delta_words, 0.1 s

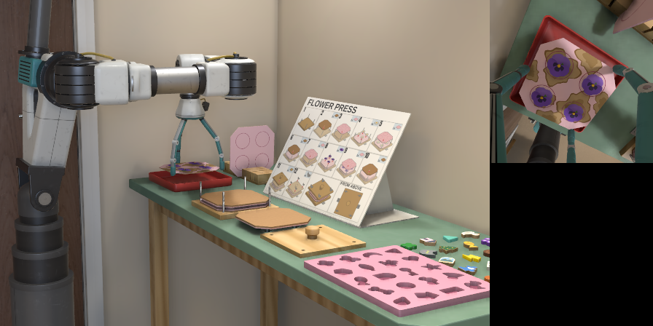R -157 465 2316, 0 100 0, 50 0 -87, 168, tips 0 -91 199, 78 45 200, -78 45 200. Base. Camera 518, 0 19 98, 100 0 0

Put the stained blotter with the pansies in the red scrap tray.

R right 4 down 19 near 1 cw 1 close 15t500502501i499499500m502498501 B500500500
